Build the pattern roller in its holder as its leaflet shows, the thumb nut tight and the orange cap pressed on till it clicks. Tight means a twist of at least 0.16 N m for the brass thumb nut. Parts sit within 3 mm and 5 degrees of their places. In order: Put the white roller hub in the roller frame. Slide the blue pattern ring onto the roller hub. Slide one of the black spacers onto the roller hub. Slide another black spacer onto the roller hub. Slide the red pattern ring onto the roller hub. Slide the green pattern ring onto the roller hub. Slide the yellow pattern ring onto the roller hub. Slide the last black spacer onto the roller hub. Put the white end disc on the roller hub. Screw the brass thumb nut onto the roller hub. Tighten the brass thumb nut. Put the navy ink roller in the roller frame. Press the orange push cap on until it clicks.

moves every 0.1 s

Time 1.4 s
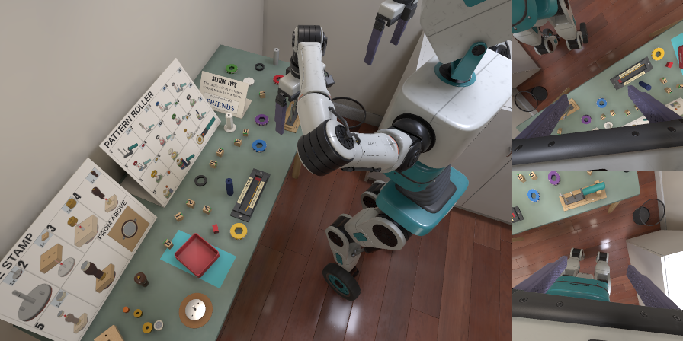C557 R601678476500600500572500569128e661625520 L534695422500600500428500431128e537631347

hold
L499500500
L496499499501498500500
L491498497502496500500
L484496495503494501500
L478495493504491501500e503508486
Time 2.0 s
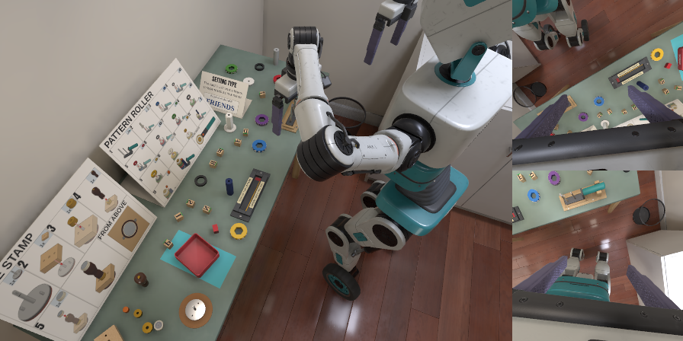C557 R601678476500600500572500569128e661625519 L531695421500600502431501428128e537634344

L474494490506489501500e504511482
L469494487507487501500e503517479
L465497483507485500500e502521479
L463500480507484500500e501525480
L462504479507483499500e500528481
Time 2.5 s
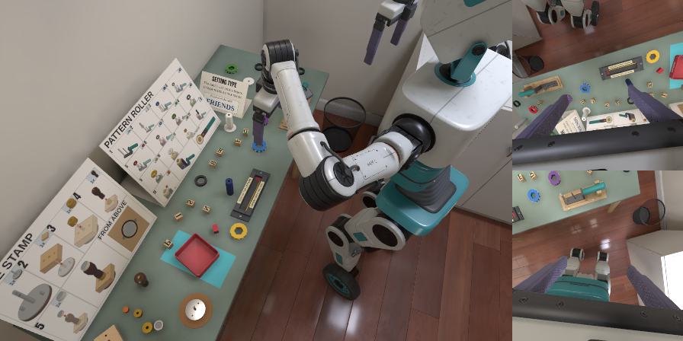C557 R601678476500600500572500569128e661625520 L513692413497599516452512413128e538644333

L462509478507483497500e498533483
L463515479507483496500e496537487
L465521482506484495500e494538492
L469527486505485494500e492540497
L472532492504487493500e489540503
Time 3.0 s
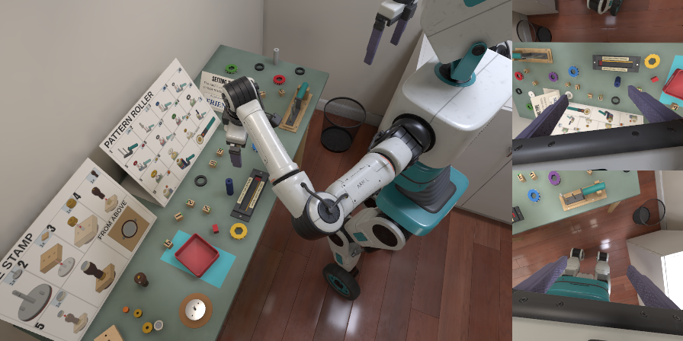C557 R601678476500600500572501569128e661625520 L495700403499596527479526406128e535665327

L476535499502489493500
Re500500500 L480537507500491493500e485537517
L484537514499494493500e482533524
L487533522497496494500e481527530
L490531526495498495500e482521533
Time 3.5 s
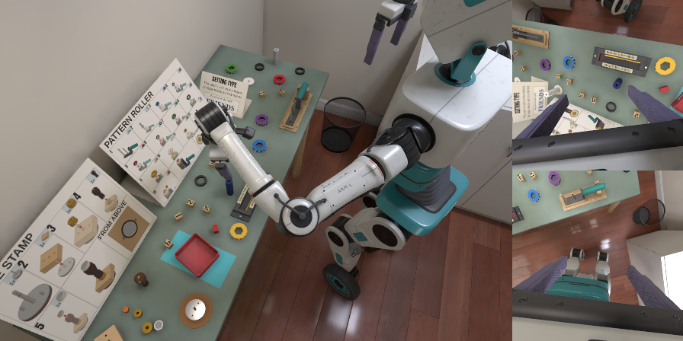C557 R601678476500600500572500569128e661625519 L484719406508595530499530405128e526684338

L491525530494499497500e483516536
L493519531493500499500e484510537
L494513531493501501500e485505538
L494508530492502503500e488500536
L494503527492502504500e490496534
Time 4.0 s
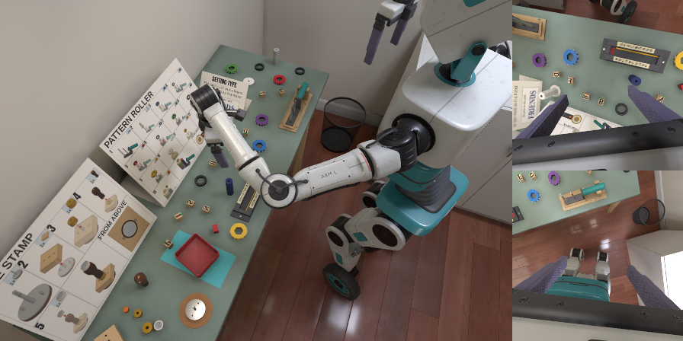C557 R601678476500600500572500569128e661625519 L479730424511598516500516401128e518688359

L494499524492501505500e492493531
L494496521493501505500e494489526
L494494517494501505500
L494494513495501505500
L496495511496501504500
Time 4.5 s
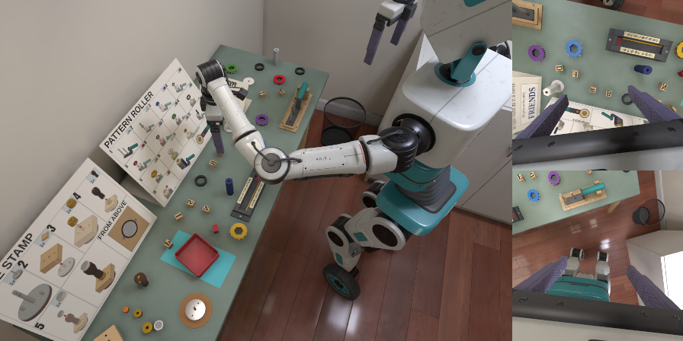C557 R601678476500600500572500569128e661625519 L476728434503600503497503400128e514684373

L497495508497500503500e499493510
L498497504498500502500
hold
hold
hold
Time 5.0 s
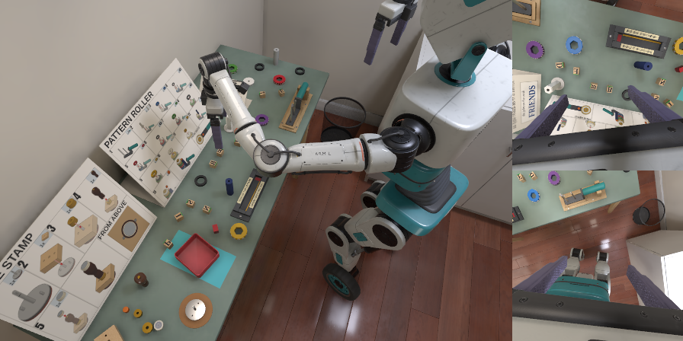C557 R601678476500600500572500569128e661625519 L475727437500600500496500400128e514682377

L501502508501500500460
L502506517501501500460
L503511529500502500460
L503515539500502501500
L504516544500502501460
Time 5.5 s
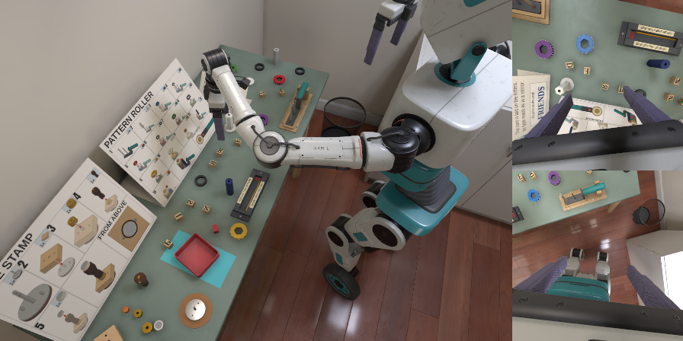C557 R601678476500600500572500569128e661625519 L476731448500600500494500400098e514683386

L504516543500502501460
L504516543501502501460
L504515541501502501469
L503512533500502501500
L502508522
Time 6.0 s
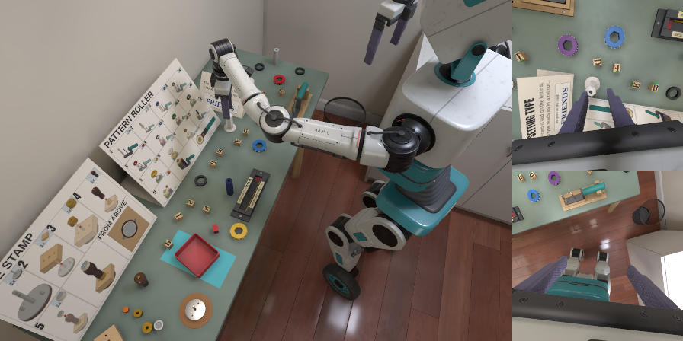C557 R601678476500600500572500569128e661625519 L478739470500600500491500400040e519683408

L501504511
hold
L499500500
hold
hold
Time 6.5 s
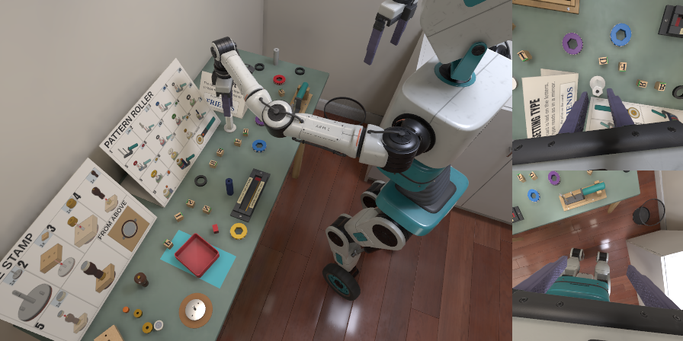C557 R601678476500600500572500569128e661625519 L479740473499600500490500400040e520683411

L500507500
L500516500500499499500
L500524500
L500527500
L500522500
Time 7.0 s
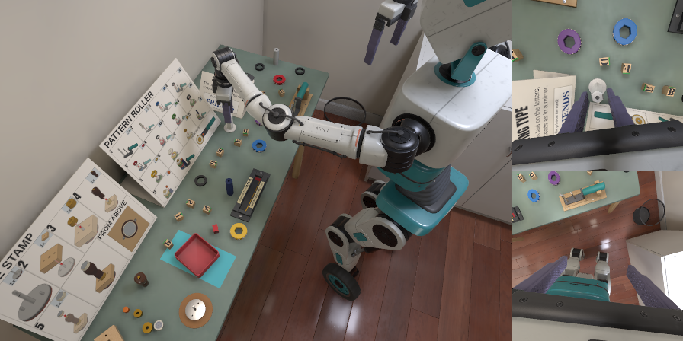C557 R601678476500600500572500569128e661625519 L478751473500600500491500400040e521687411

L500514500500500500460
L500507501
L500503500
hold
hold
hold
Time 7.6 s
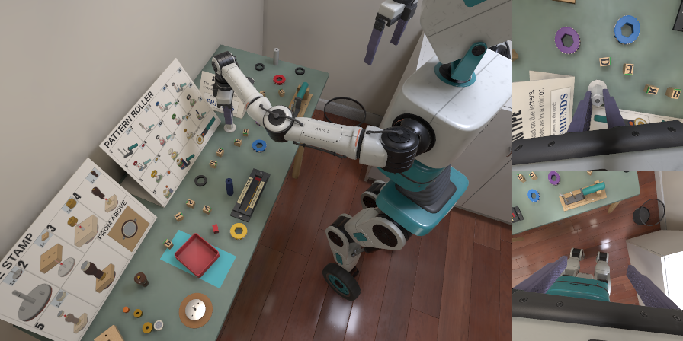C557 R601678476500600500572500569128e661625519 L479753473500600500491500400023e521688411

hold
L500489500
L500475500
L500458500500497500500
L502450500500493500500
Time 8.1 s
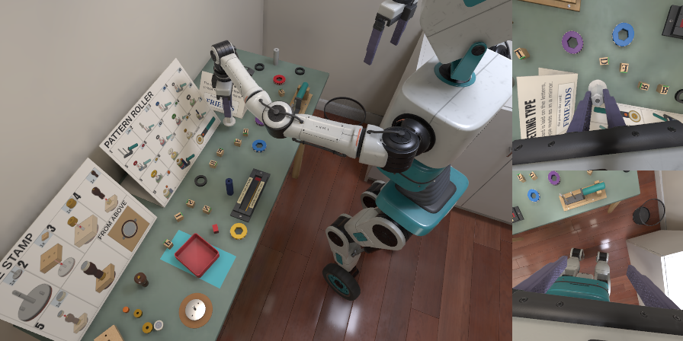C557 R601678476500600500572500569128e661625519 L478740473500600500494500400024e521684411

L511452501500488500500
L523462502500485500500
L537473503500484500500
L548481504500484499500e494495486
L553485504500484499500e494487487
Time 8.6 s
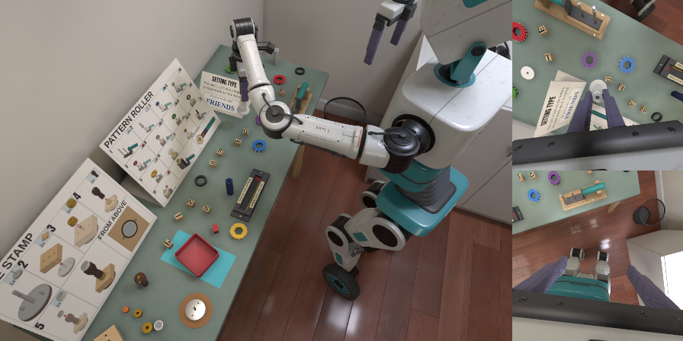C557 R601678476500600500572500569128e661625519 L493725474499600501520501402023e518678406

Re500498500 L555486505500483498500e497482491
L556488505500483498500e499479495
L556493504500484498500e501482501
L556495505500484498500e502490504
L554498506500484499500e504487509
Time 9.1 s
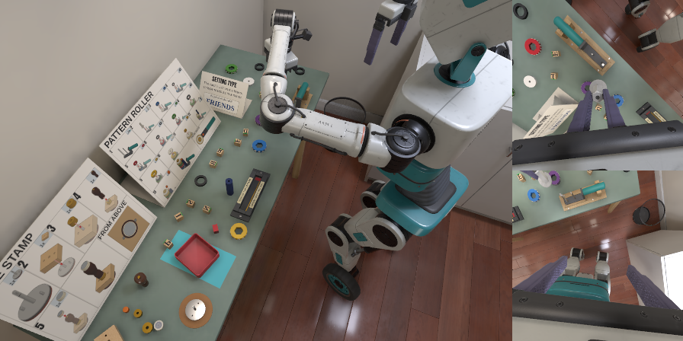C557 R601678476500600500572500569128e661625519 L526719477499600501551501414023e518670404

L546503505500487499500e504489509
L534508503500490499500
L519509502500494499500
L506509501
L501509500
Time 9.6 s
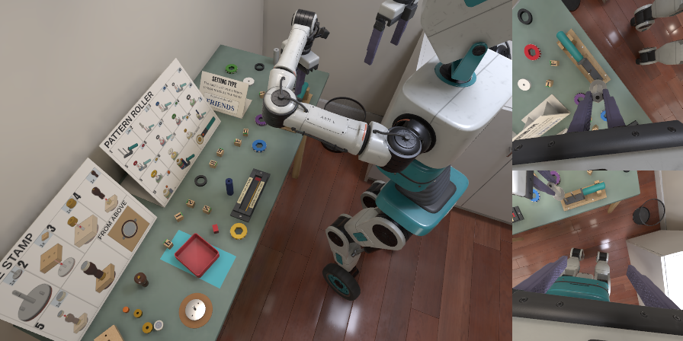C557 R602678476500600500572500569128e661625519 L538721478499600501562501421023e519667407

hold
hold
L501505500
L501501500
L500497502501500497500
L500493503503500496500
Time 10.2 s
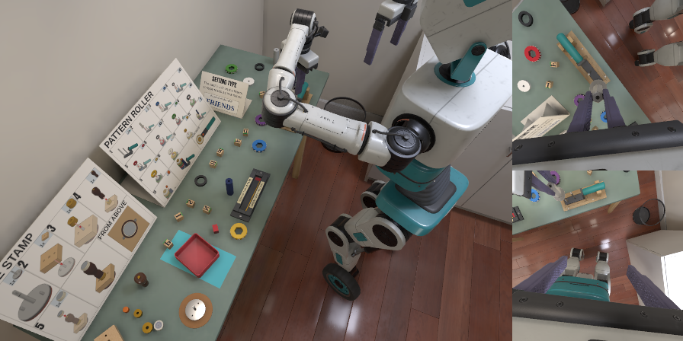C557 R601678476500600500572500569128e661625519 L538720479502600501562500422023e519667407

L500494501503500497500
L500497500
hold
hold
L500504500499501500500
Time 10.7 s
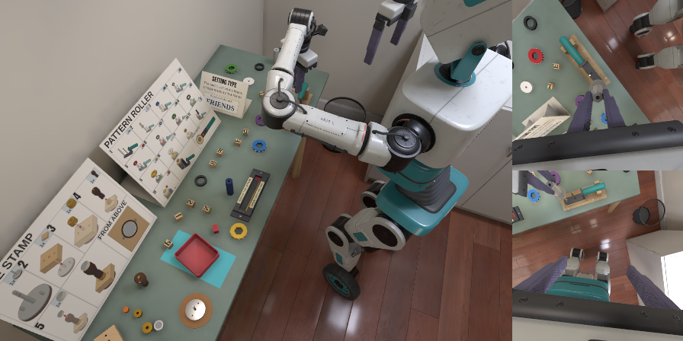C557 R601678476500600500572500569128e661625519 L538719479503600503562501421023e518667405

L500508500
L500508501
L500505500
L500503500
L500501500
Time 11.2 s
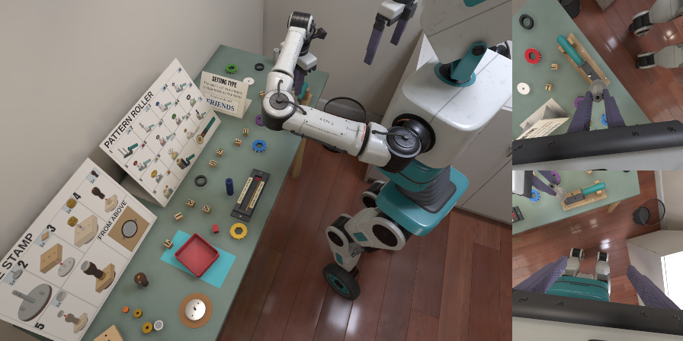C557 R601678476500600500572500569128e661625519 L538722479503600503561500421023e518669406

hold
hold
L500508500
L500518500
L500529500
L500544500
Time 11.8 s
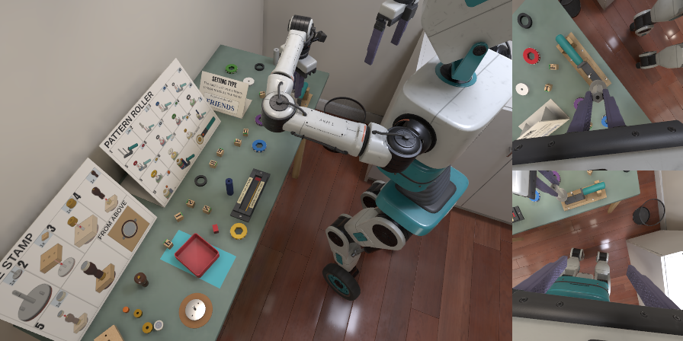C557 R602678476500600500572500569128e661625519 L538724479503600503561501421023e518671405

L499547500
L500538500
L500525499
L500513500
hold
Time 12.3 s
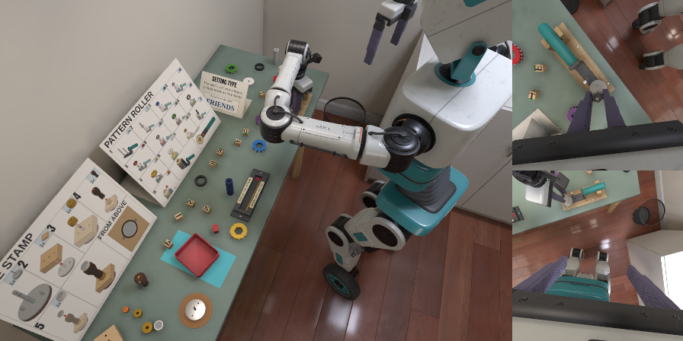C557 R601678476500600500572500569128e661625519 L538745479504600503561500421023e518680404

L500501500
hold
hold
L500500500499499500515
hold
hold
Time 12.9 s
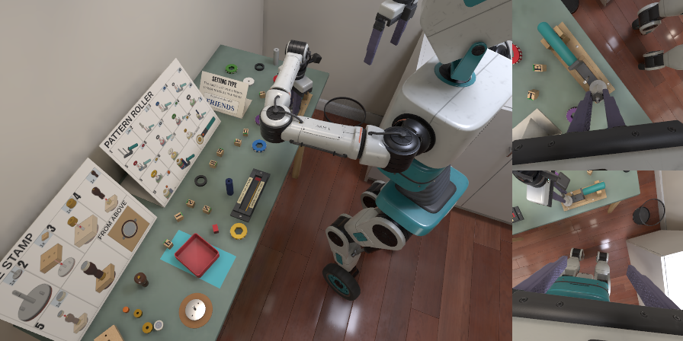C557 R601678476500600500572500569128e661625519 L538745479504600503562500422023e518680404

hold
hold
hold
hold
hold
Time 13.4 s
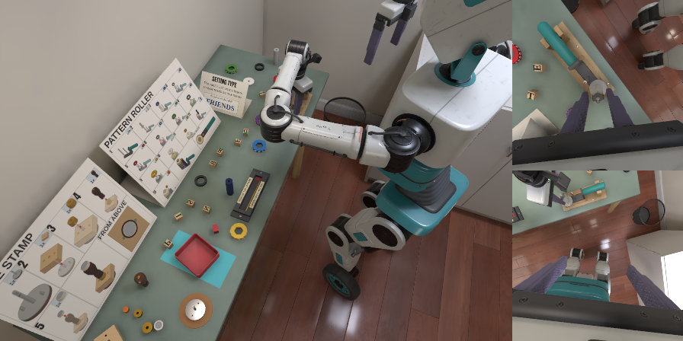C557 R601678476500600500572500569128e661625519 L538745479503600502562500422038e518680405

L500490499500499500500
L500480499500497501500
L501471495500493501500
L502468488499491501500
L505477475499491501500
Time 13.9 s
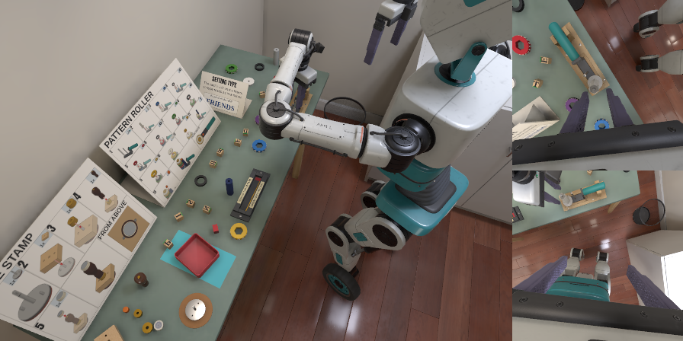C557 R601678476500600500572500569128e661625519 L539733475501600502570501429038e517675403

L508489462499491501500
L509497454498490501500
L510501453498490500500e494498464
L509509462498492500500e496501470
L506517473499495500500e498506478
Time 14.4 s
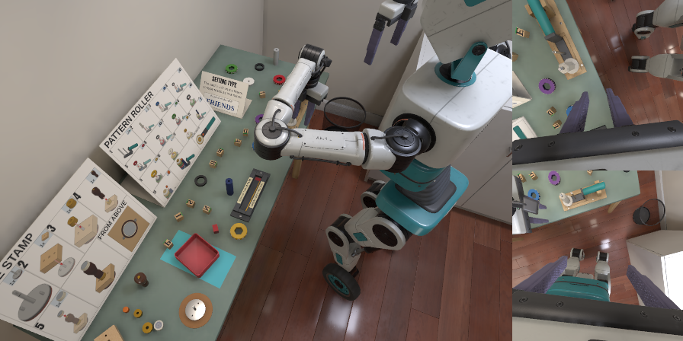C557 R601678476500600500572500569128e661625520 L544734453500600501581501441038e514673386

L503522486e499509488
L501520495
L501512499
hold
hold
hold
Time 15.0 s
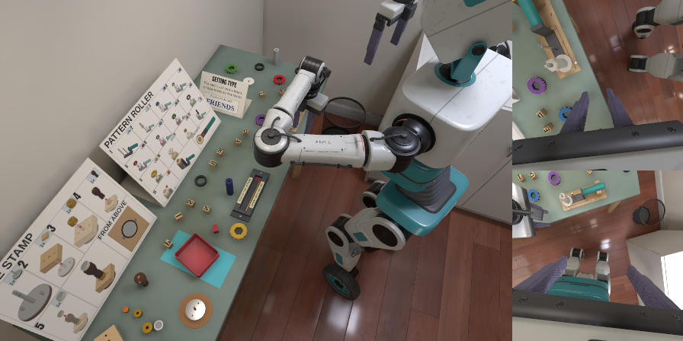C557 R601678476500600500572500569128e661625519 L544740451500600500581500442038e514677382

B503500503
B512500512
B526501525
B539501537
B549502547
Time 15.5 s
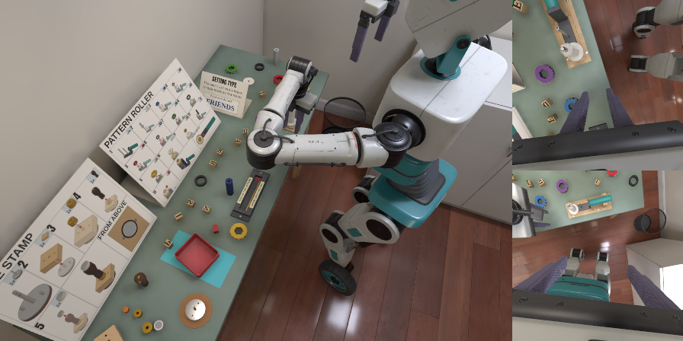C557 R590678480499600500568500574128e647625527 L535740451500600500585501447038e509677381

L499501500 B556503555
R499500499 B561503560
L499501499 B562503561
B560503558
L500500499500499500500 B555503553
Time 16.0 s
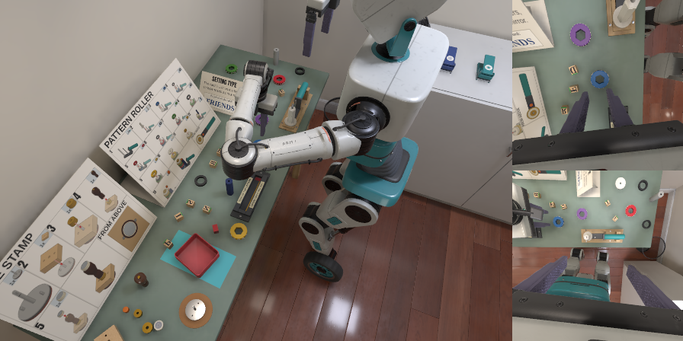C557 R548678488500600500548500588128e597625546 L501740447500600500595500469038e494677373

B547503546
L501499500 B536502537
B524501524
B511500511
R502499501 L501499501
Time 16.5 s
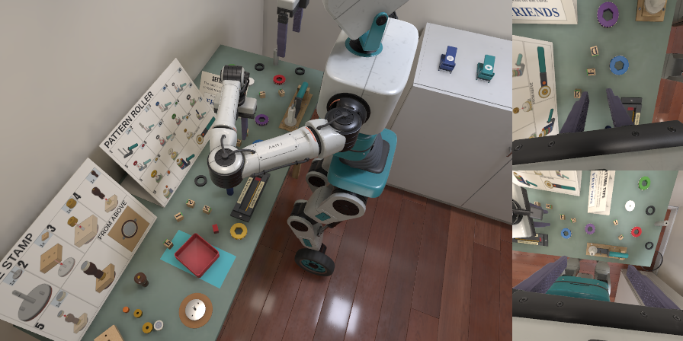C557 R530678488500600500539500592128e568625551 L488740442500600500598500479038e487677367

hold
R501500500
hold
hold
hold
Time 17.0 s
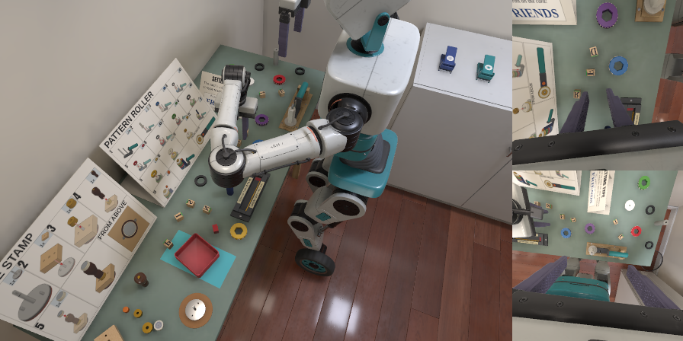C557 R531678488500600500539500592128e569625551 L489740442500600500598500479038e487677367

R498507508500501500460 L508500503500498500534
R494516518500503500460 L517501507500495500500
R491525530500505500460 L528502512500492500500
R489531538500507500500 L536504514500490500500
R488534541500507500460e511522525 L534510513500491500500
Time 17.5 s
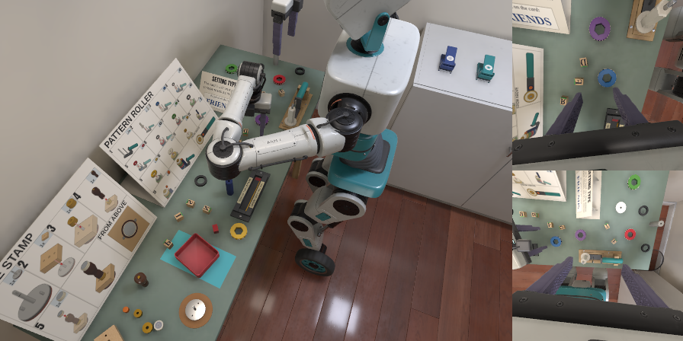C557 R527690502500600499547500588094e571632560 L502742448499600500600501492072e485677373

R487534541500507500460e512521522 L526518510500493499500
R487534540501507500473e511521520 L515526506500495499500
R487534541501507500500e511522519 L507531502
R487534541501507501500e511522517 L502526501
R488534541500508501500e511521515 L500518500
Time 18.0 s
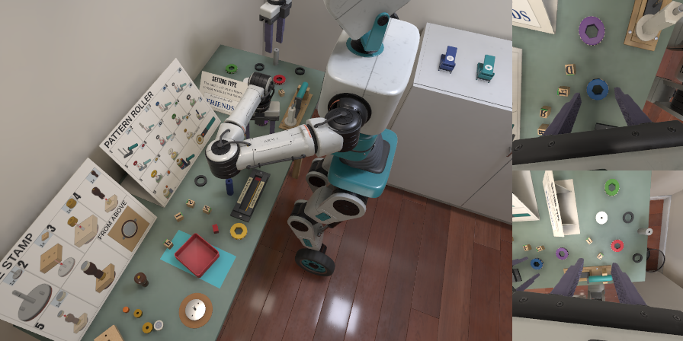C557 R520709524500600500558500581059e577644571 L507755450500600500600500498072e484684378

R487534541500507500500 L500509500
R487534541501507500500
R487534541501507500500
R488533541501507501500 L500500500
R487534541501507501500
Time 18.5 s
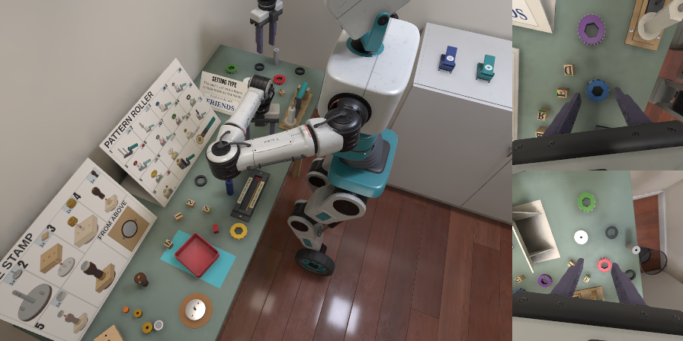C557 R513727547500600500569500573059e581655577 L507756450500600500600500498072e485685378

R487534540500507501500
R488535536500507500500
R490536531501506500500e496512501
R493539521501503501500
R496540511501502501500
